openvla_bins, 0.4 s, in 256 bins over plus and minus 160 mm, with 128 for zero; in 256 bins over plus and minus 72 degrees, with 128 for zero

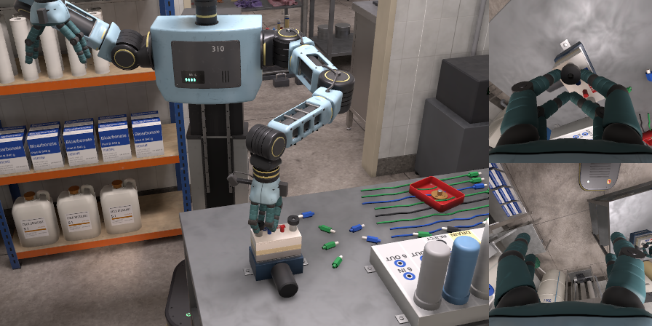R -450 -259 1299, 2 86 50, 100 0 -4, 112, tips 19 -66 131, 19 66 131, -19 66 131, -19 -66 131. L 51 146 1268, 2 87 50, 31 -48 82, 22, tips 19 19 131, 19 -19 131, -19 -7 127, -19 5 127. Base. Camera 908, -2 -86 -50

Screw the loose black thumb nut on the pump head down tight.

128 128 128 128 128 128 255 128 128 128 128 128 128 128 128 128 128 128 128 128 127 128 128 130 129 85 128 139 129 128 117 130 128 115 132 128 143 132 128 128 128
